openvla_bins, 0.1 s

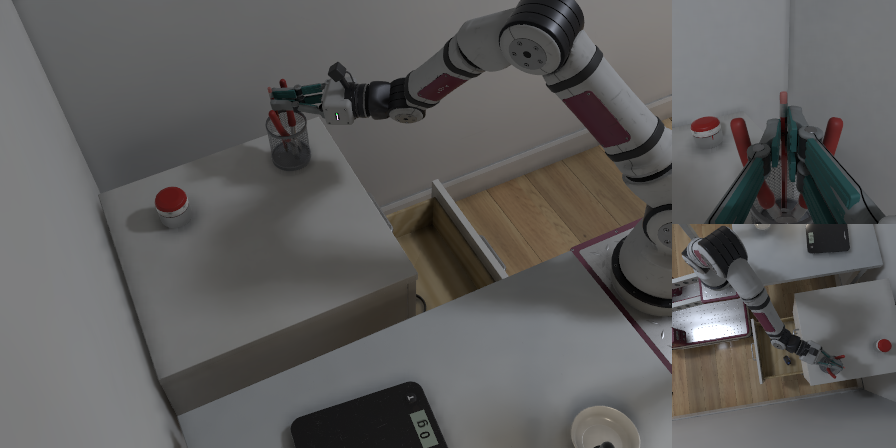R -106 -234 1503, -97 -3 26, 19 -77 60, 6. Camera 1902, -7 -63 -77

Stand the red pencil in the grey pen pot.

128 129 129 128 128 128 0
